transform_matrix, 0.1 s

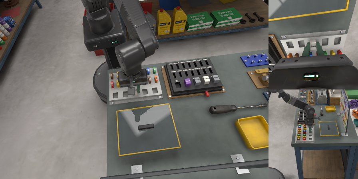R 600 105 38, 0 0 -100, -12 -99 0, 21. Base. Camera 926 81 588, -52 3 -86, 21 97 -9
matrix: 0.993 -0.121 -0.003 0.600 -0.121 -0.993 -0.004 0.105 -0.002 0.004 -1.000 0.038; gripper: 0.021
base: 0.000 0.000 0.000

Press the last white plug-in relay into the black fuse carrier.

matrix: 0.993 -0.121 -0.001 0.600 -0.121 -0.993 -0.003 0.105 -0.001 0.003 -1.000 0.042; gripper: 0.000
